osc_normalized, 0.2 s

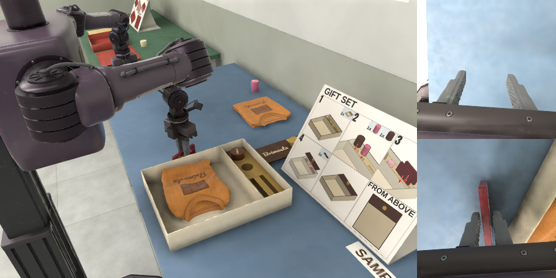R 371 157 46, 0 0 -100, 42 -91 0, 19. L 310 744 114, 0 0 -100, 99 10 0, 61. Base. Camera 138 -791 706, 28 80 -54, 92 -38 -9

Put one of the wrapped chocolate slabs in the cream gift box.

[0.000, -0.002, 0.002, -0.004, 0.003, 0.000, 0.75, 0.000, 0.000, 0.000, 0.000, 0.000, 0.000, -0.10, 0.000, 0.000, 0.000]
